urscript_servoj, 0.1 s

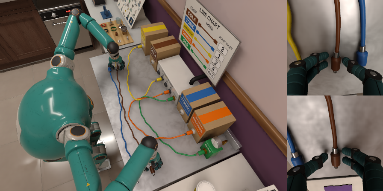R joints 94 113 -71 128 92 -84 43, 373 -434 19, -1 -21 -98, 100 -5 1, 29, tips 0 -24 145, 12 22 146, -12 23 146. L joints 139 89 -112 132 93 -80 50, 407 292 19, 5 20 -98, -96 29 1, 29, tips 0 24 146, 12 -22 146, -12 -23 147. Torso joints 373. Base. Camera 263 -603 995, 20 51 -83, 93 -36 0
servoj([1.6455, 1.9785, -1.2449, 2.2413, 1.6118, -1.4686, 0.7519]) # right
rq_move(195) # right
set_thumb([0.000, -0.024, 0.145]) # right
set_index([0.012, 0.022, 0.146]) # right
set_middle([-0.012, 0.023, 0.146]) # right
servoj([2.4208, 1.5503, -1.9620, 2.3053, 1.6242, -1.3904, 0.8756]) # left
rq_move(196) # left
set_thumb([0.000, 0.024, 0.146]) # left
set_index([0.012, -0.022, 0.146]) # left
set_middle([-0.012, -0.023, 0.147]) # left
set_torso([0.373])
set_base([0.000, 0.000, 0.0000])

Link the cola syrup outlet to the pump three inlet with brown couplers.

servoj([1.6390, 1.9739, -1.2493, 2.2388, 1.6042, -1.4601, 0.7535]) # right
rq_move(196) # right
set_thumb([0.000, -0.023, 0.145]) # right
set_middle([-0.012, 0.022, 0.146]) # right
servoj([2.4109, 1.5489, -1.9659, 2.3046, 1.6153, -1.3852, 0.8761]) # left
rq_move(195) # left
